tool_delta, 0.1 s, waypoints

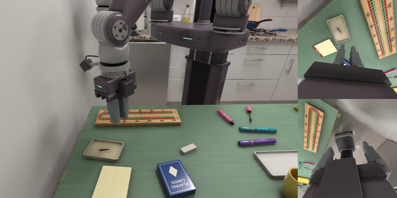R -159 168 740, 0 100 0, -66 0 75, 94. L -74 272 401, 2 100 1, 61 -2 79, 20. Camera 386, 1 47 88, 100 -2 0

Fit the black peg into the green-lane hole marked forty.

R500499500 L510479539500500430500
